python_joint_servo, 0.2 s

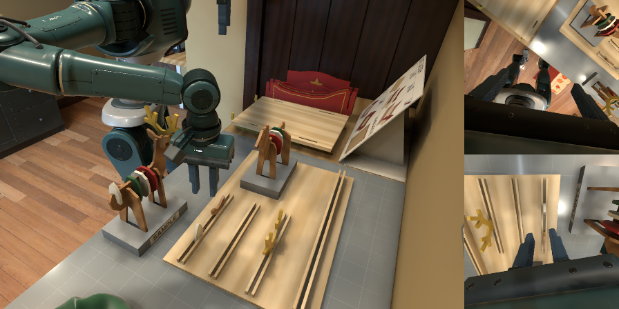R joints 89 103 -101 117 -95 79 -66, 288 -481 145, 0 0 -100, -99 16 0, 26. L joints 137 6 -100 105 -45 77 -91, 284 -51 375, 0 0 -100, 0 -100 0, 110. Torso joints 492. Base. Camera 373 -945 543, -5 83 -56, 100 8 2
right.servo_j([1.545, 1.804, -1.762, 2.045, -1.663, 1.371, -1.160])
right.gripper.move(0.026)
left.servo_j([2.384, 0.112, -1.746, 1.840, -0.791, 1.336, -1.583])
left.gripper.move(0.110)
torso.move(0.492)
base.move(0.000, 0.000, 0.000)

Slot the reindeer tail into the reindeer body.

right.servo_j([1.537, 1.816, -1.887, 1.999, -1.711, 1.245, -1.042])
left.servo_j([2.380, 0.110, -1.752, 1.845, -0.796, 1.327, -1.581])
torso.move(0.495)
